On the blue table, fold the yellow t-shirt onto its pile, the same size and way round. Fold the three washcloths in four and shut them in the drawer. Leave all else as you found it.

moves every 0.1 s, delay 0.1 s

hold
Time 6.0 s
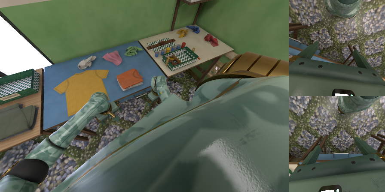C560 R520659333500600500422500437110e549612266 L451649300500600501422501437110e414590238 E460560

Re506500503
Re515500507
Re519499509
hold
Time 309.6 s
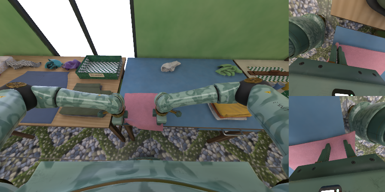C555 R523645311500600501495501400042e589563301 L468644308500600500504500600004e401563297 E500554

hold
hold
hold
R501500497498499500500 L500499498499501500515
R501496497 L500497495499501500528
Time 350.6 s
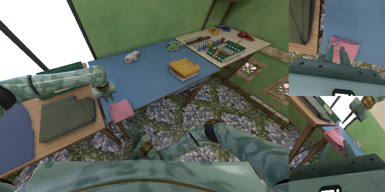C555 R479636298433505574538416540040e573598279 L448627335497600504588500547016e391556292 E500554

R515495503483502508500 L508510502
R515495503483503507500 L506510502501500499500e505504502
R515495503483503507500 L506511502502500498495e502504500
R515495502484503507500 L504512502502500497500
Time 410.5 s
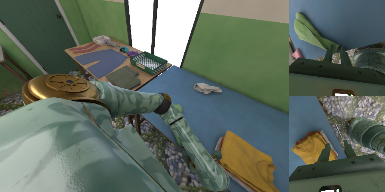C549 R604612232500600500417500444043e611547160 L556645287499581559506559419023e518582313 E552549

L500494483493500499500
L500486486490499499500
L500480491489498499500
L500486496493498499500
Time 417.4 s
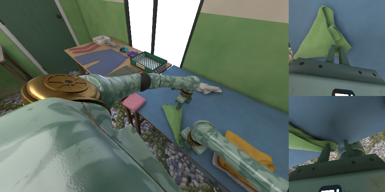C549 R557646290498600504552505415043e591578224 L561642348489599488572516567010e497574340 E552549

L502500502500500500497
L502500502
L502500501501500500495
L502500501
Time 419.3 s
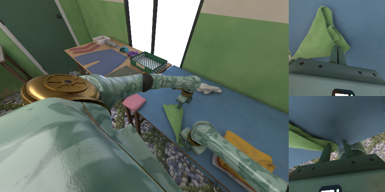C549 R557647290497600505552506415037e591578224 L563642349489599489572515567002e499573339 E552549

hold
R502505496498500500495
hold
R502505496499500499495
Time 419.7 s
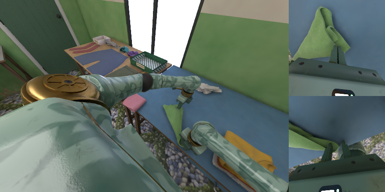C549 R558647290497600505552506415029e592578224 L563642349489599489572515567002e499573339 E552549

R503504495
R503505495498500499494
hold
R502505496498500499494
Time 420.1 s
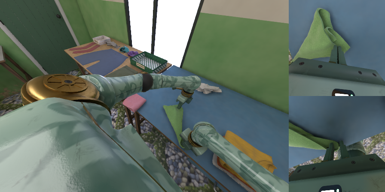C549 R558647289497600505552506415019e592578223 L563642349489599489572515567002e499573339 E552549

R503505495
R503505495498500500496
R503505495
R502505495498500499497
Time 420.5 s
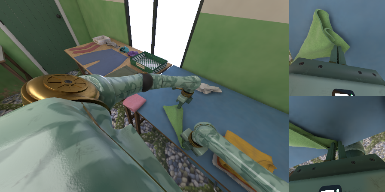C549 R558647289497600505552506415010e592578222 L563642349489599489572515567002e499573339 E552549

R502505495
R502505495
hold
R502505496
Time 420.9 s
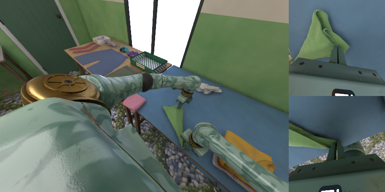C549 R559647288498600505552505415006e593578222 L563642349489599489572516567002e499573339 E552549

R502505496
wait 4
R501498498499501500500 L499494498500500498500
R502489499500504500500 L497486495500500496500
R501477503501509501500 L494477495500501493500
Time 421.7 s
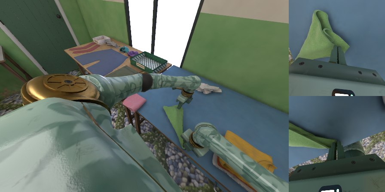C549 R559646288497600505552505415005e593578222 L562641348490599489573515567002e498573340 E552549

R501469506502512502495 L491471496499502491500
R501469507504514503500 L488471500498503491500
R502472506505516504500 L487473504498503492500
R502474506505517504500 L487474505498503492500
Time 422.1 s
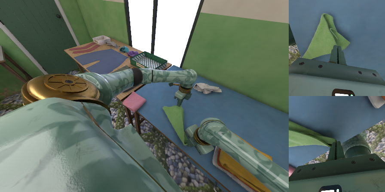C549 R559635290496599510536511407003e597572221 L559630348502599489575506565002e486571347 E552549

R503475506504517505500 L487474505498503492500
R504474507504516506500 L486474505498502492500
R506472507503516506500 L487473504498501493500
R507471507503517506500 L487473502498500494500
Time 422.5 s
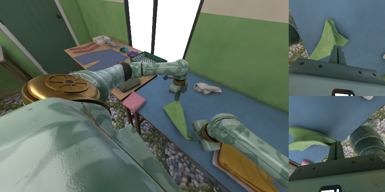C549 R561623293492598518511519402003e601568219 L553619350514598486578498563002e473567352 E552549

R508472508502517506500 L487474501498499494500
R509472509502516507500 L487474501498498494500
R510471511502516507500 L486474501498498495500
R511471510502517507500 L487473500498498496500
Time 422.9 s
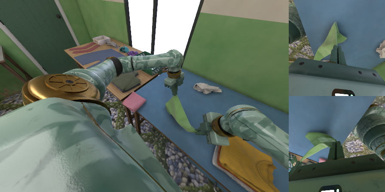C549 R564610296487596525484523404003e604561218 L547607351524596484577492564002e462562354 E552549

R511470510501517507500 L487472499498498496500
R511469511501516507500 L488471498499498496500
R511468511501516506500 L488471498499498496500
R511467510500516506500 L488470498498497496500
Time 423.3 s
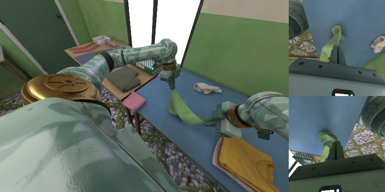C549 R569597301484594531459522412003e606554217 L542595351530594483574488567002e454556355 E552549

R510467510500515506500 L489469497498497497500
R510467510500514506500 L489469496499497497500
R510469510500514506500 L490470495499496498500
R508476507500511504500 L493477496499497499500
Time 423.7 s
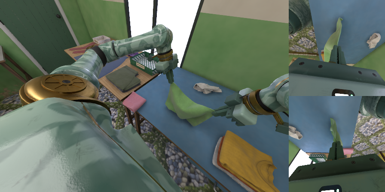C549 R574583305483592535438517424003e607545219 L537582350536592483570486570002e447550355 E552549

R505485504500506502500 L496486498499498499500
R502493502500503501500 L498493499
hold
hold
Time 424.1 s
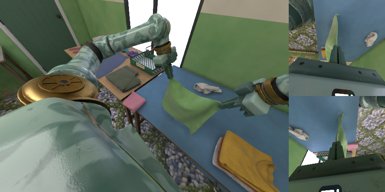C549 R576575308483591537429514431003e607540219 L534575349538591483567486573002e444547355 E552549

hold
hold
hold
hold
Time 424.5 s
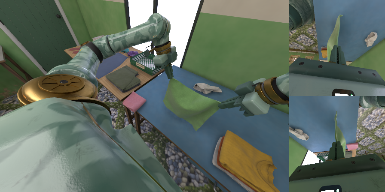C549 R576575308483591537429514431003e607540219 L534575349538591483567486573002e444547355 E552549

hold
hold
hold
hold
